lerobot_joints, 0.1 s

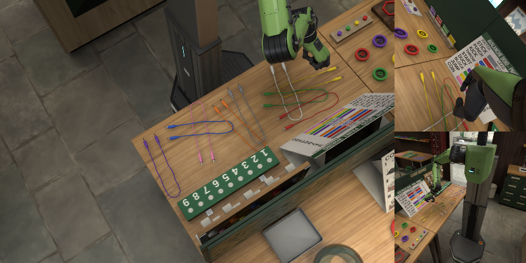R joints -57 56 125 -78 111, 148 -427 986, -16 0 -99, 36 -93 -6, 9, tips 17 30 106, 18 64 108, 6 43 74, -10 40 66. Torso joints 939. Base. Camera -612 -943 2512, 16 33 -93, 83 -56 -6
{"j1.pos": -56.7, "j2.pos": 55.8, "j3.pos": 125.3, "j4.pos": -77.9, "j5.pos": 111.0, "grip.pos": 9, "thumb_x.pos": 17.4, "thumb_y.pos": 30.1, "thumb_z.pos": 106.3, "index_x.pos": 17.9, "index_y.pos": 64.0, "index_z.pos": 107.9, "middle_x.pos": 6.3, "middle_y.pos": 43.4, "middle_z.pos": 74.3, "ring_x.pos": -10.1, "ring_y.pos": 40.4, "ring_z.pos": 66.0, "t1.pos": 938.5, "forward.pos": 0.0, "left.pos": 0.0, "turn_left.pos": 0.0}

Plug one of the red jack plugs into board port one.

{"j1.pos": -56.3, "j2.pos": 54.6, "j3.pos": 123.2, "j4.pos": -77.5, "j5.pos": 109.7, "grip.pos": 9, "thumb_x.pos": 17.3, "thumb_y.pos": 30.5, "thumb_z.pos": 106.4, "index_x.pos": 17.7, "index_y.pos": 64.1, "index_z.pos": 108.1, "middle_x.pos": 6.2, "middle_y.pos": 43.4, "middle_z.pos": 74.4, "ring_x.pos": -10.0, "ring_y.pos": 40.4, "ring_z.pos": 65.8, "t1.pos": 938.4, "forward.pos": -0.1, "left.pos": 0.0, "turn_left.pos": 0.1}
